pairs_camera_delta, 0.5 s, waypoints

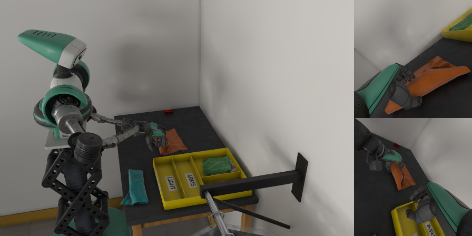R -115 148 1736, 7 84 54, 55 -49 68, 26, tips 15 26 124, 21 68 125, 4 67 125, -13 68 122, -28 69 109. L -106 122 1995, 44 70 56, -83 56 -5, 52, tips 15 -13 125, 21 -80 126, 4 -80 125, -13 -80 121, -28 -83 110. Base. Camera 1069, -3 -88 -47

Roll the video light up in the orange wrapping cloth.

R: position x=+0 y=+0 z=+0 grip=-1 thumb thumb_x=-1 thumb_y=-1 thumb_z=+0 index index_x=+0 index_y=+0 index_z=+0 middle middle_x=+0 middle_y=+1 middle_z=+1 ring ring_x=+0 ring_y=+0 ring_z=+0 little little_x=+0 little_y=+0 little_z=+0 | L: position x=+0 y=+0 z=+0 grip=-22 thumb thumb_x=+0 thumb_y=-7 thumb_z=+0 index index_x=+0 index_y=+10 index_z=+0 middle middle_x=+0 middle_y=+9 middle_z=+0 ring ring_x=+0 ring_y=+10 ring_z=+0 little little_x=+0 little_y=+8 little_z=+0 | base forward=+0 left=+0 turn_left=+0.0
